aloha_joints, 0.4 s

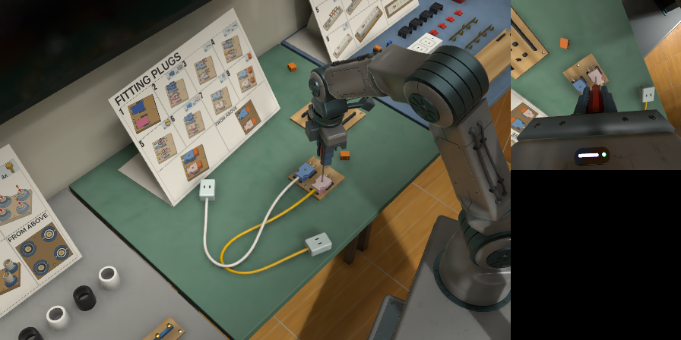R joints -29 21 -53 121 23 48 98, 446 -114 877, 0 -1 -100, -70 71 0, 21. Torso joints 412. Base. Camera 147 788 1932, 30 -57 -76, -90 -44 -2
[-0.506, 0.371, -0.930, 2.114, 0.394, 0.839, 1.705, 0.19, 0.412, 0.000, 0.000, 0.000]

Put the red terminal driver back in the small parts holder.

[-0.493, 0.359, -0.909, 2.113, 0.374, 0.836, 1.632, 0.13, 0.412, 0.000, 0.000, 0.000]
